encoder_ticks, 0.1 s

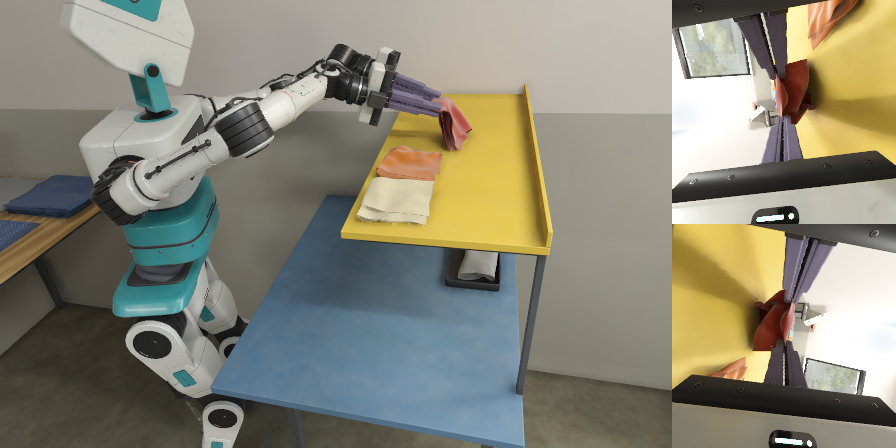R joints 116 12 -102 80 47 -67 -3, 714 -24 472, 94 -1 -33, 33 -7 94, 4. L joints 89 28 -63 82 50 -54 -53, 733 68 472, 86 -38 -34, -34 7 -94, 2. Torso joints 381. Base. Camera 497 -1097 841, -3 85 -52, 100 -2 -9
3372,2183,883,2960,2581,1291,2010,4,3058,2363,1335,2983,2619,1432,1442,2,381,0,0,2048

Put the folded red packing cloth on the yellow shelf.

3372,2183,888,2961,2593,1286,2006,0,3058,2367,1335,2991,2623,1425,1443,0,381,0,0,2048
